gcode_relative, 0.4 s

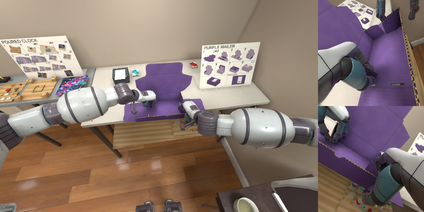R 533 -193 886, 25 2 -97, 97 5 25, 62, tips 22 16 153, 30 99 155, 6 98 154. L 633 17 874, 20 -6 -98, -46 87 -15, 0, tips 19 -49 152, 29 -66 155, 6 -68 155. Base. Head -4 53. Camera 137 -5 1511, 60 -4 -80, -7 -100 0

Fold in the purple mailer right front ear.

T1 G91 G1 X3.5 Y12.8 Z4.2 A-0.2 B4.0 C-0.3 S53.4
T1 M100 (thumb) -0.5 4.8 0.0
T1 M100 (middle) 0.0 -5.8 0.0
